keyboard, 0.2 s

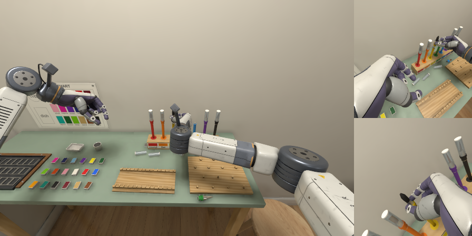R -14 373 584, -55 31 78, 82 0 58, 1, tips 15 35 125, 16 59 126, 7 45 63, -10 43 56, -22 41 51. L -273 296 449, 56 78 -26, -32 -8 -94, 13, tips 15 -27 124, 15 -66 126, 6 -43 74, -10 -40 66, -21 -39 60. Base. Camera 558, 0 55 84, 100 0 0

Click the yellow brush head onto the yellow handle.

R> a1 f3 w1 k3 l1 x1 middle 0 0 1
